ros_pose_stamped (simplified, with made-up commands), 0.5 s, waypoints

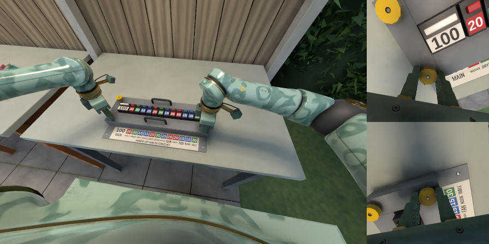R 416 -34 61, 1 0 -100, -100 7 -1, 28. L 412 385 60, -1 1 -100, -63 -77 0, 28. Base. Head 9 56. Camera 140 11 490, 55 9 -83, 15 -99 0
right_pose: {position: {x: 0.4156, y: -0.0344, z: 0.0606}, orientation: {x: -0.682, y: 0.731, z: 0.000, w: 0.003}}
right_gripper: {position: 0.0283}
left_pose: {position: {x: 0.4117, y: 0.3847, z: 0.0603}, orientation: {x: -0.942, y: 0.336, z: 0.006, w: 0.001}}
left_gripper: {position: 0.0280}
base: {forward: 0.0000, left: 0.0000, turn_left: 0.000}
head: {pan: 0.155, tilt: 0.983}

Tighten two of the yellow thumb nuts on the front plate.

right_pose: {position: {x: 0.4154, y: -0.0350, z: 0.0603}, orientation: {x: -0.753, y: 0.658, z: -0.004, w: 0.001}}
right_gripper: {position: 0.0433}
left_pose: {position: {x: 0.4117, y: 0.3853, z: 0.0613}, orientation: {x: -0.972, y: 0.235, z: 0.006, w: 0.000}}
left_gripper: {position: 0.0390}
base: {forward: 0.0000, left: 0.0001, turn_left: 0.000}
head: {pan: 0.152, tilt: 0.982}
